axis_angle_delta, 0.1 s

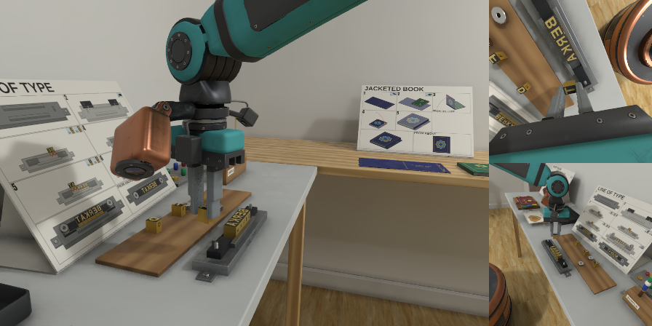R 578 -166 79, 1 0 -100, -98 20 -1, 21. Camera 330 274 262, 38 -90 -22, -92 -39 1

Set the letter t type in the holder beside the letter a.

position: -2.2 -2.4 -0.9; rotation: -0.01 0.03 1.00 15.5; gripper: 0.0
